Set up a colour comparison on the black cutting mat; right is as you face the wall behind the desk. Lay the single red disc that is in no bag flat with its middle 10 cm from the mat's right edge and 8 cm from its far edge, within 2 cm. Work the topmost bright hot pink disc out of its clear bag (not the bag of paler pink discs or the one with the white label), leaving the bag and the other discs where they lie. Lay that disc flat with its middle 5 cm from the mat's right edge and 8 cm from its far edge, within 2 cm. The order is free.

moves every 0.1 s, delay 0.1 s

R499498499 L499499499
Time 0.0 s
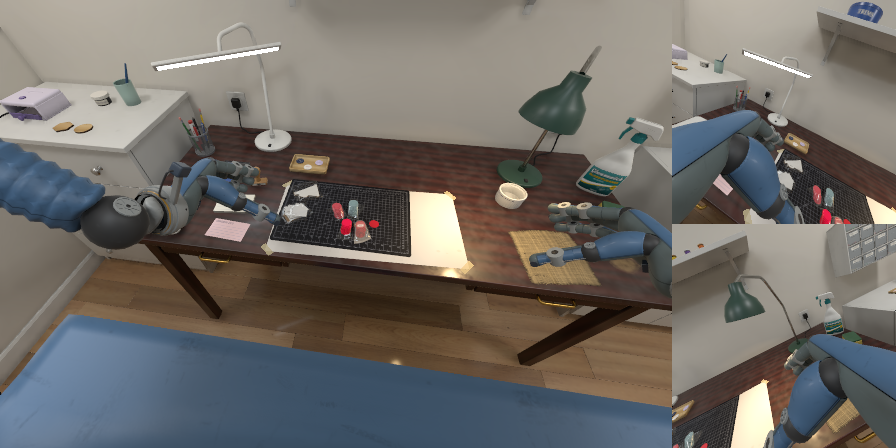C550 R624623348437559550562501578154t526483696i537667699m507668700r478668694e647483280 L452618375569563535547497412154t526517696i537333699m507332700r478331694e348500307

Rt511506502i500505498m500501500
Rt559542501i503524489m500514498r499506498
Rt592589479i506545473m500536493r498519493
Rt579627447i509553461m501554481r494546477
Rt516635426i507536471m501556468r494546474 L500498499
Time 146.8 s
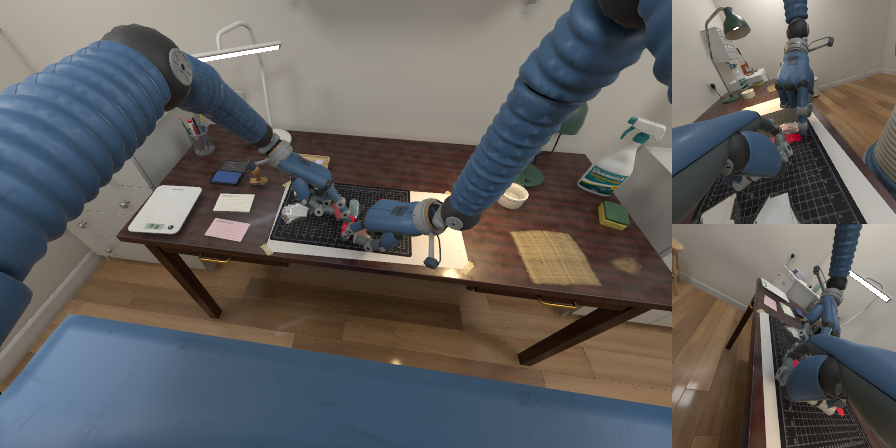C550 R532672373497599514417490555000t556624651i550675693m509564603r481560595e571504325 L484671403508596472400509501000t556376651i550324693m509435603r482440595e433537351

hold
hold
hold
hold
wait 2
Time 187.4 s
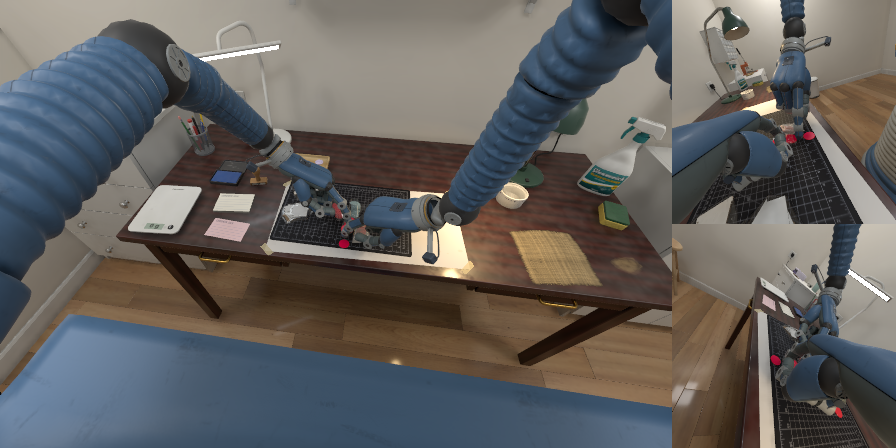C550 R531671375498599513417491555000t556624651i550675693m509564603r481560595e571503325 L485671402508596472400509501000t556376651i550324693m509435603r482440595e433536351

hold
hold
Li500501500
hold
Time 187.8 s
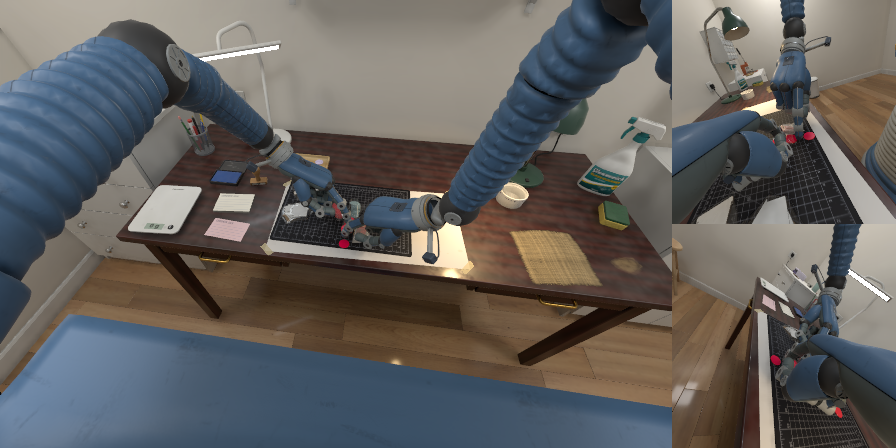C550 R531671375498599513417491555000t556624651i550675693m509564603r481560595e571503325 L485671402509596472400509501000t556376651i550324693m509435603r482440595e433536351

hold
hold
hold
hold
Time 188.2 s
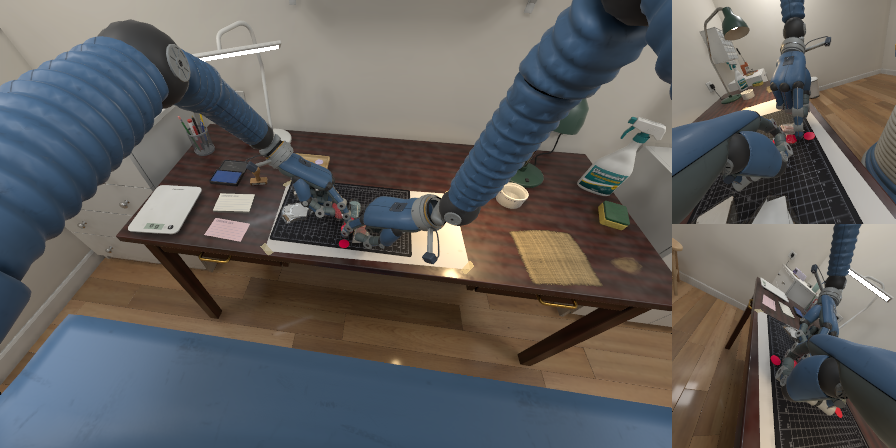C550 R531671375498599513417491555000t556624651i550675693m509564603r481560595e571503325 L485671402509596472400509501000t556376651i550325693m509435603r482440595e433536351

hold
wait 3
Li501500500
hold
hold
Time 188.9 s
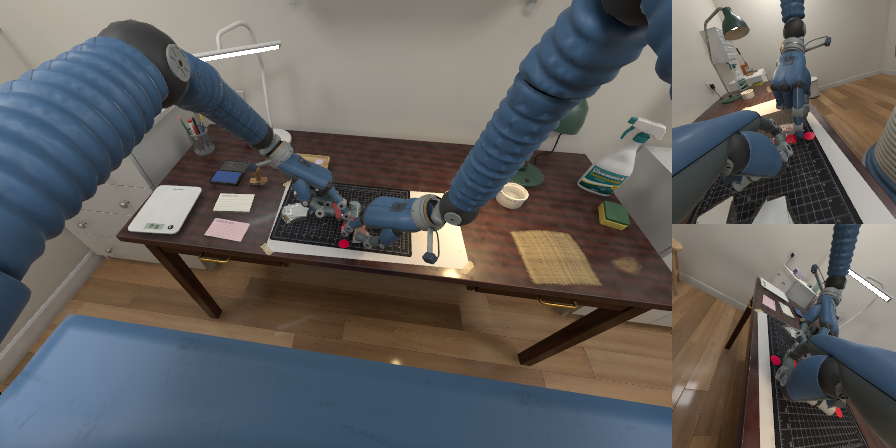C550 R531671375498599513417491555000t556624651i550675693m509564603r481560595e571503325 L485671402508596472400509501000t556376651i550325693m509435603r482440595e433536351

R500499498 L500498497
R500499497i500500501 L499498496
R499499495 L499498495
R499498494 L498498495
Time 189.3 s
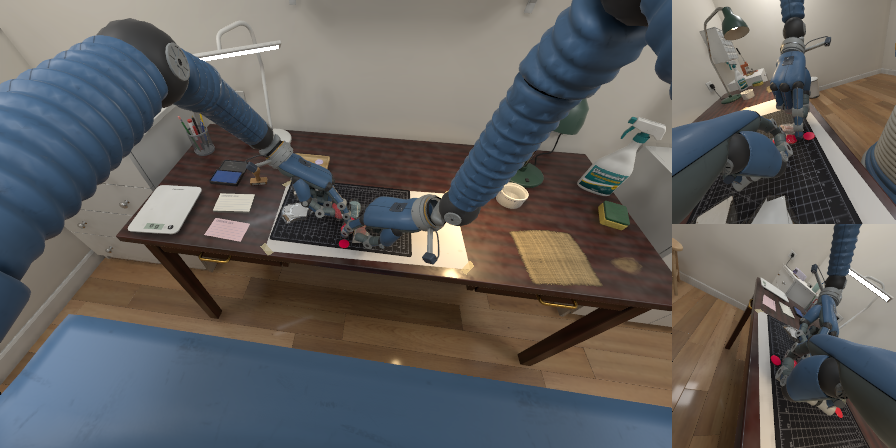C550 R531671375498599513417491555000t556624651i550676693m509564603r481560595e571503325 L485671401508596472400509501000t556376651i551324693m509435603r482440595e433536351

R499497494 L499496496
R499496494 L499494497i499500500
R499496492 L499489499
R499496489 L497486501
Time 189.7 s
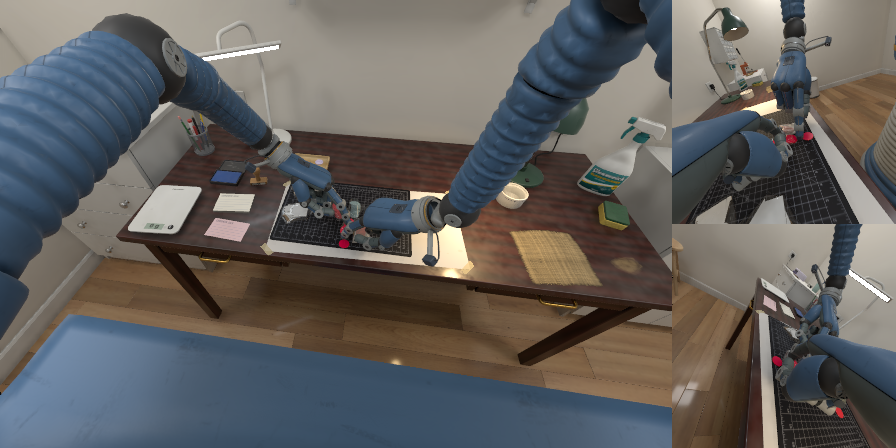C550 R531671373498599513417491555000t556624651i550675694m509564603r481560595e570503324 L484670401508596473400509501000t556376651i550324693m509435603r482440595e432534351

R499497486 L493482504
R499499484 L489481506
R499501487 L490484506e495506500
R499503491 L493489503
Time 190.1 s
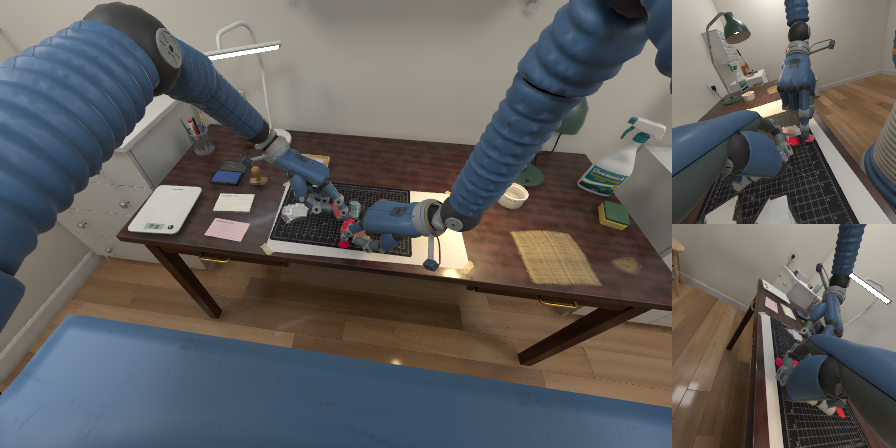C550 R530670370498599514417490555000t556624651i550675694m509564603r481560595e569502324 L482665403508596473400509501000t556376651i550324693m509435603r482440595e431531351

R499504495
R500504498
hold
Ri500500499
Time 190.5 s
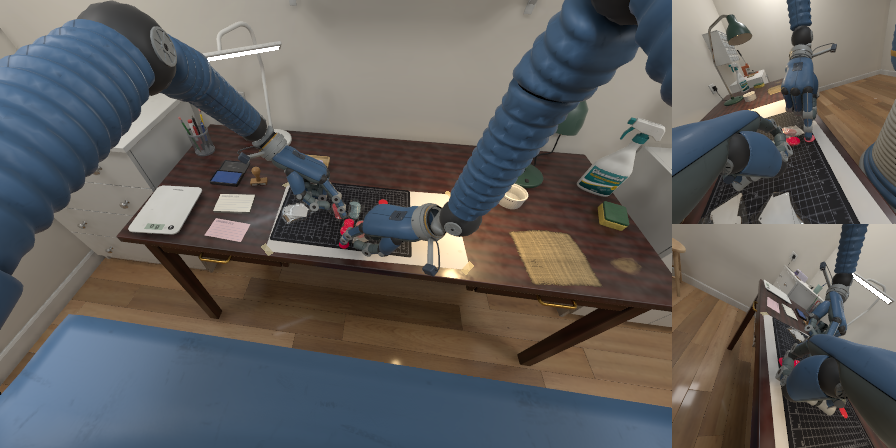C549 R527672370497599514416490554000t556624651i550676694m509564603r481560595e567503326 L478664404509596472400509500000t556376651i550324693m509435603r482440595e428531351

hold
R500500498
hold
hold
R501499496i501499501 L499494490502497498500
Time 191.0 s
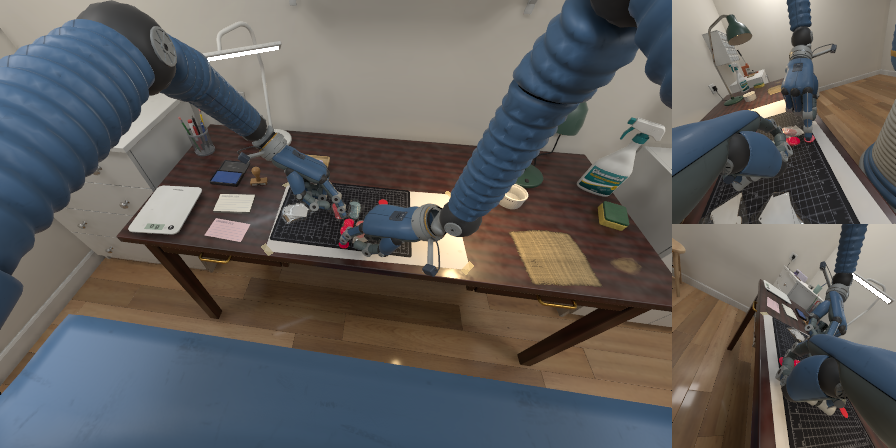C549 R527672370497599513416490554000t556624651i550677692m509564603r481560595e567503327 L478664404509596472400509500000t556376651i550324693m509435603r482440595e427531351

R502499494i501498501 L495489481504493496500
R503499491 L486483471507489494500
R504499489 L475478465509486492500e433453486
R507499489i500498501 L464476462511484490500e416458480
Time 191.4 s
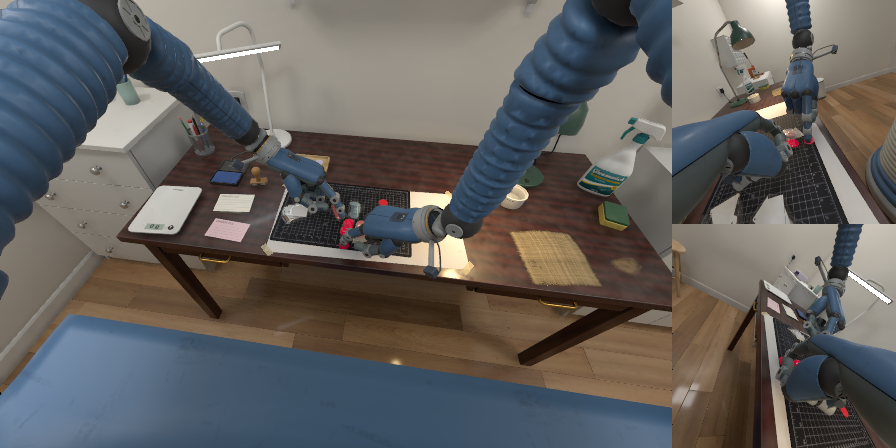C549 R528672368497599513417490554000t556624651i551676693m509564603r481560595e567503326 L474661397516597481402514490000t556376651i550324693m509435603r482440595e417519349

R510499490 L457476462511483488500e408467474
R514499492 L451478464511482488500e411476470
R516499493 L448480466511482487500e418484468
R519500495 L446482468510482488500e424491466
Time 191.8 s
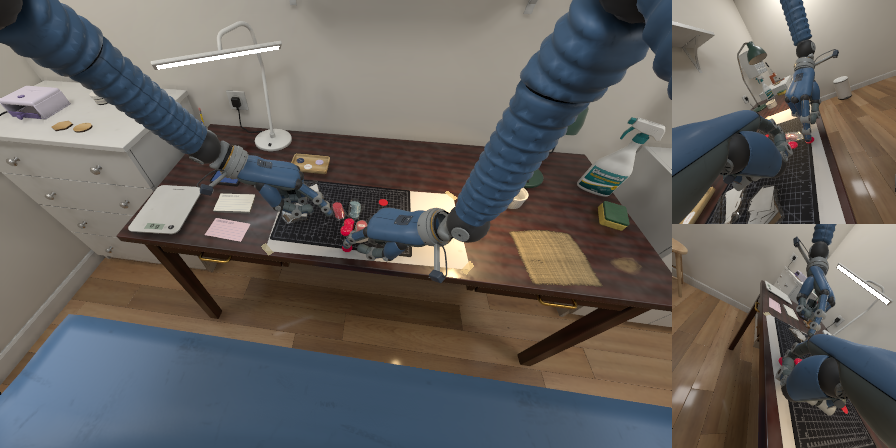C550 R534672365497599514417490555000t556624651i551676693m509564603r481560595e571503325 L466655389528596496406526477000t556376651i550324693m509435603r482440595e392508339

R520499496i499498501 L445484470510482488500e432496466
R522500497 L444485473510482488500e429505461
R525499498 L443487474510482488500e428512456
R529500500 L449489477509484490500
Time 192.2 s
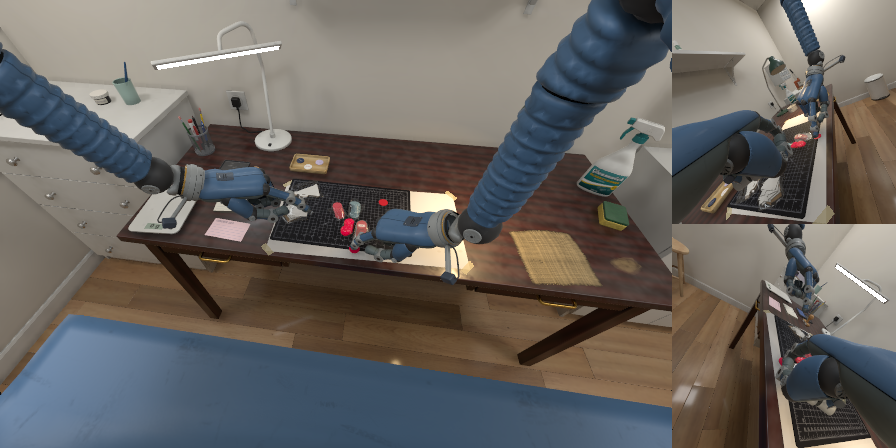C550 R541672364497599514417490555000t556624651i550676693m509564603r481560595e576503325 L448650381540590516418543462000t556376651i550324693m509435603r482440595e368507326

R532499502 L458492481508487492500
R536499505 L473493487505491495500
R539500509 L485497493
R541500513 L494497497501498499500
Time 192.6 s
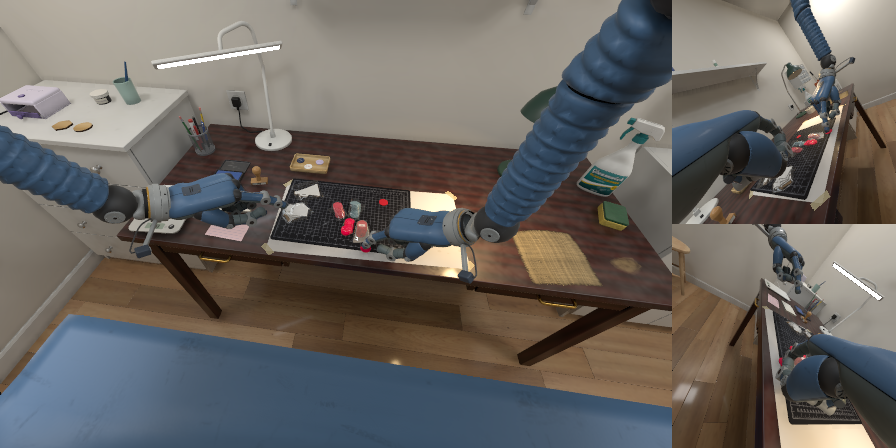C550 R550672366497599514418490556000t556624651i550675694m509564603r481560595e584503324 L440648379544587524424550459000t556376651i550324693m509435603r482440595e351511318

R541500517
R539499521
R536499524
R534499528
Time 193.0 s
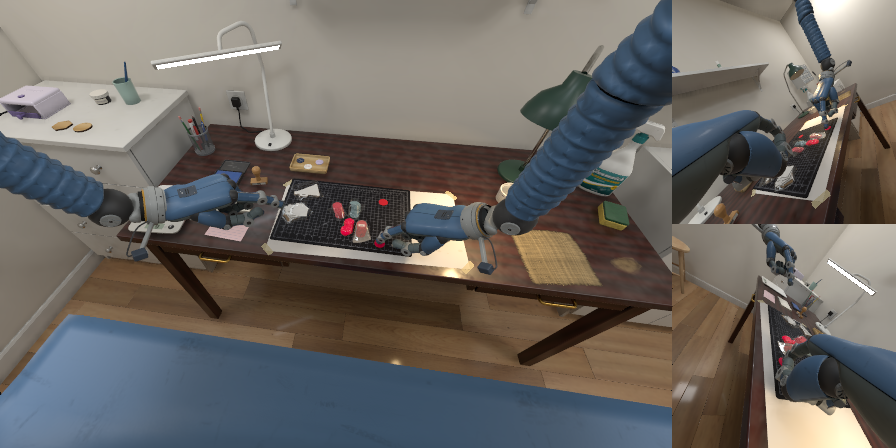C550 R561672372496599513417490554000t556624651i550675694m509564603r481560595e593504324 L439648378543587525425550457000t556376651i550324693m509435603r482440595e352511314

R531499532i500499500
R528499535
R525500537
R521500539
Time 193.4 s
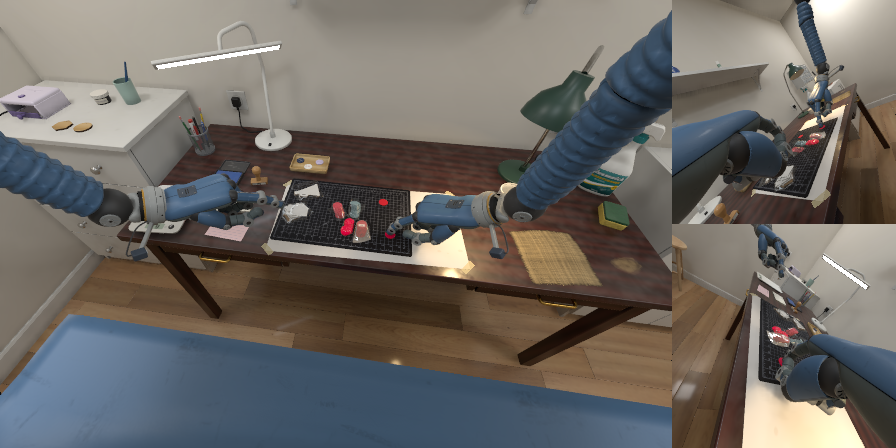C550 R571672383496599513417490554000t556624651i550675693m509564603r481560595e597507324 L439648378543587525425550457000t556376651i550324693m509435603r482440595e352511315

R518500540
R515499542
R513499542
R511500541
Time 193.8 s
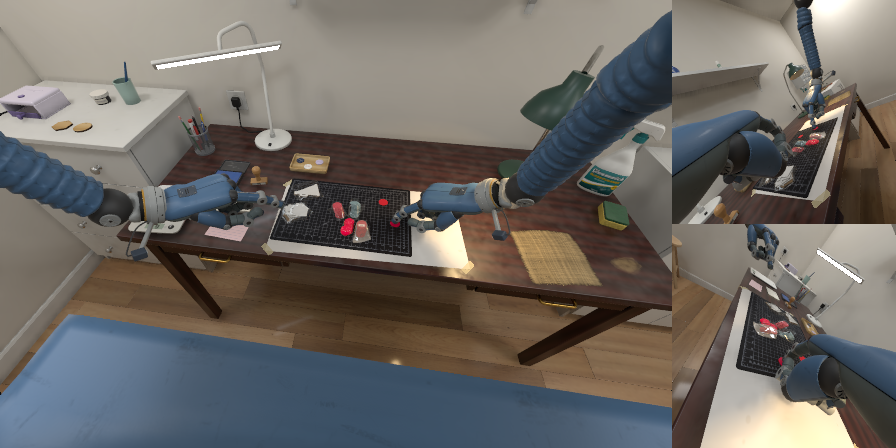C550 R574672394496599512417490554000t556624651i550676693m509564603r481560595e596513326 L439648378543587525425550457000t556376651i550324693m509435603r482440595e352511314

R509499540
R507500537
R506500533
R505500528
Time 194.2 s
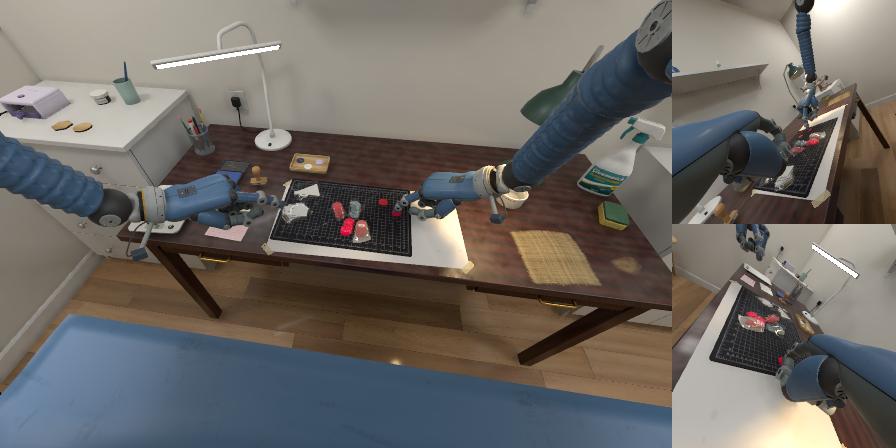C550 R577672406496599512417490554000t556624651i550676693m509564603r481560595e593519327 L439648378543587525425550457000t556376651i550324693m509435603r482440595e352511314

R503500522
R502500516i499498501
R501500511
R501500506
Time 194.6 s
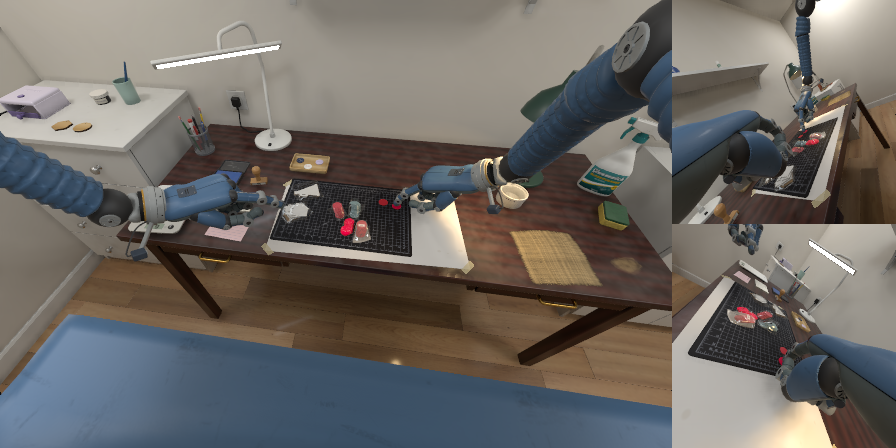C550 R578672412496599513417490555000t556624651i550676693m509564603r481560595e592523328 L439648377543587525425550457000t556376651i550324693m509435603r482440595e352511314

R501500503
hold
hold
Ri500498501
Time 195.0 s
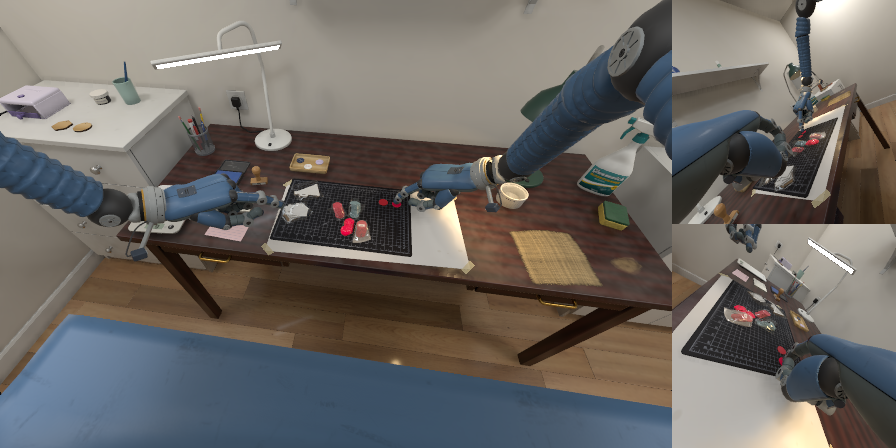C550 R578672413497599513417490555000t556624651i550676693m509564603r481560595e592523328 L439648377543587525425550457000t556376651i550324693m509435603r482440595e352511314

hold
hold
R501494497
R500488496
R499482491501502501500i501498501
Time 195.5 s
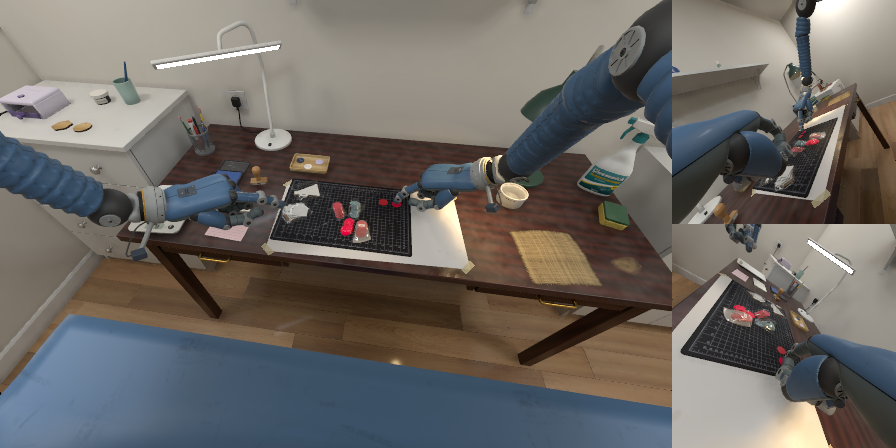C550 R578671413497599514417490555000t556624651i550674694m509564603r481560595e592522328 L439648378543587525425550457000t556376651i550324693m509435603r482440595e352511314

R497477483502503503500
R500473469504506506500i500501499
R505471457505507509500e540467483
R511472447506509511500i500502499e551468478
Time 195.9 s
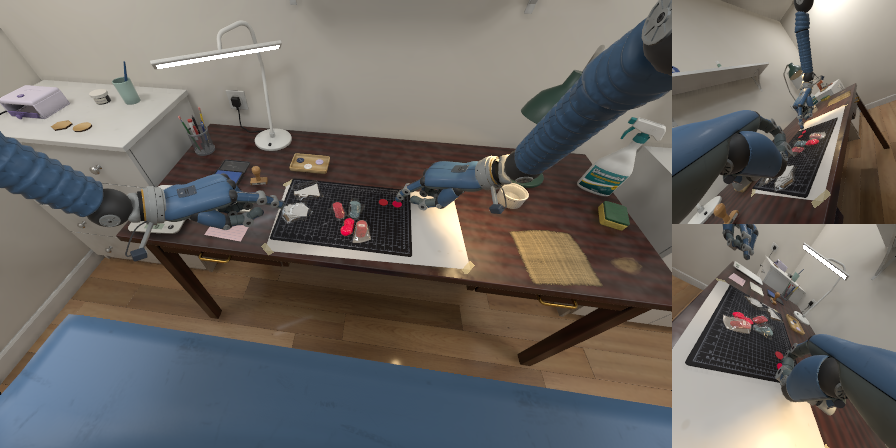C550 R578664407494598517420485558000t556624651i550675693m509564603r481560595e597512325 L439648377543587525425550457000t556376651i550324693m509435603r482440595e352511314

R518474443506509513500
R522477441506509513500
R524480441506509513500
R526482441506509513500
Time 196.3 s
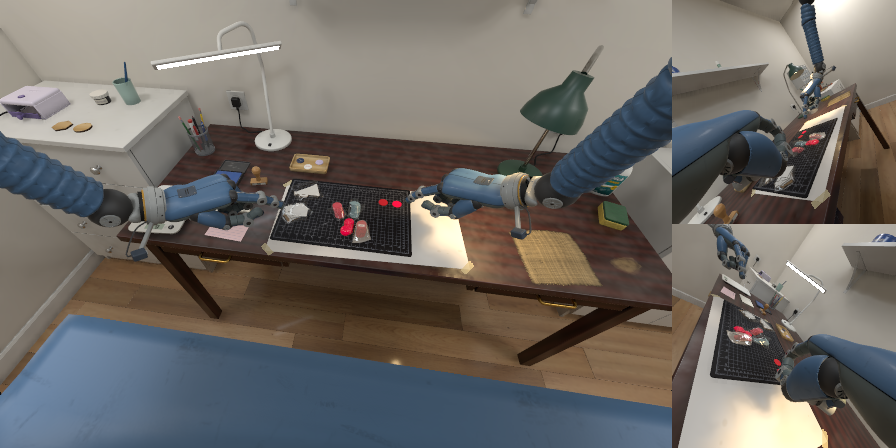C550 R583657391485595526429471564000t556624651i550676693m509564603r481560595e614503317 L439648378543587525425550457000t556376651i550324693m509435603r482440595e352511314

R527484441506509513500
R529485441506509513500
R530486442505509513500
R527488449505508512500
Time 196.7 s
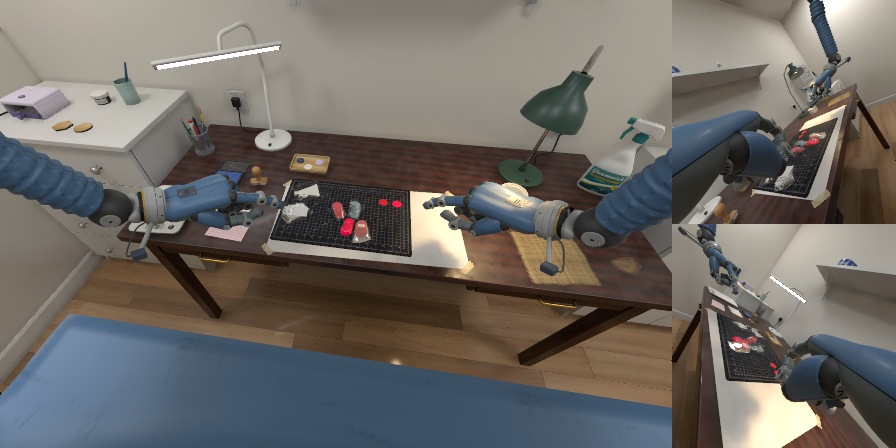C550 R590652374476591535440458568000t556624651i550676693m509564603r481560595e631502307 L439648378543586525425550457000t556376651i550324693m509435603r482440595e352511315

R522491459503506510500
R514495473
R507497485
R503499493500500501500 L500499499
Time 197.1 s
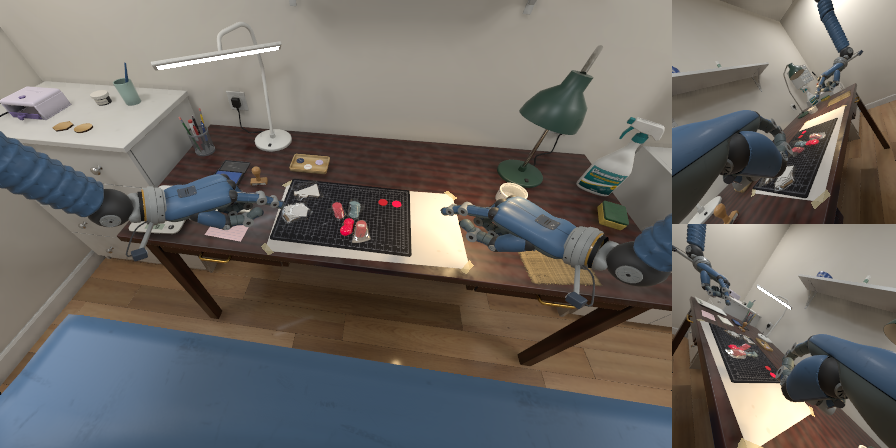C550 R595650365471587539448451570000t556624651i550676693m509564603r481560595e641504301 L439648378543587525425550457000t556376651i550324693m509435603r482440595e352511315

R501499497
hold
hold
hold
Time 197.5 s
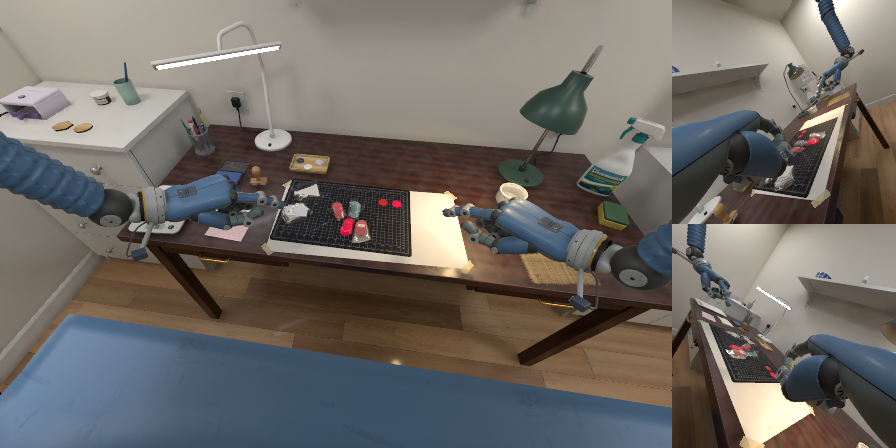C550 R595650364471587539448451570000t556624651i550676693m509564603r481560595e641504300 L439648378543587525425550457000t556376651i550324693m509435603r482440595e352511315

hold
hold
hold
hold
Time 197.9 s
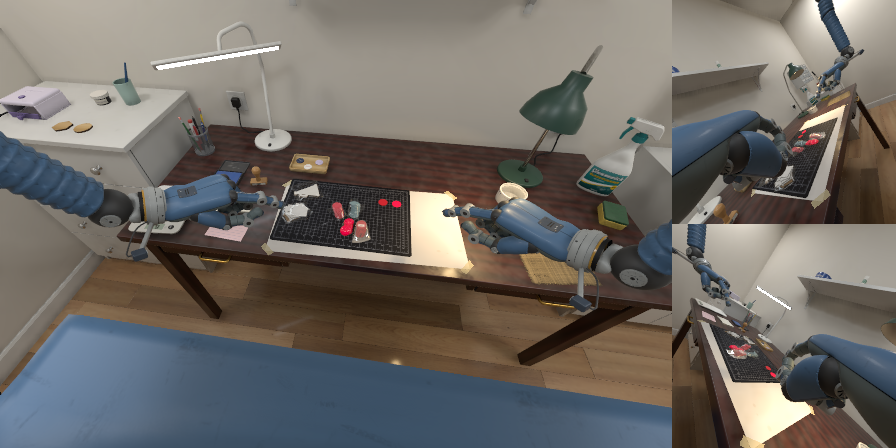C550 R595650364471587539448451570000t556624651i550676693m509564603r481560595e641504301 L439648378543587525425550457000t556376651i550324693m509435603r482440595e352511315

hold
hold
hold
hold
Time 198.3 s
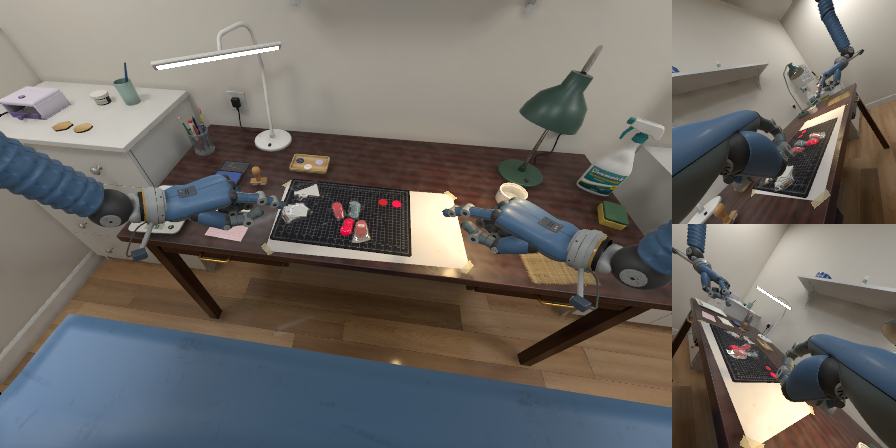C550 R595650364471587539448451570000t556624651i550676693m509564603r481560595e641504301 L439648378543587525425550457000t556376651i550324693m509435603r482440595e352511315

done
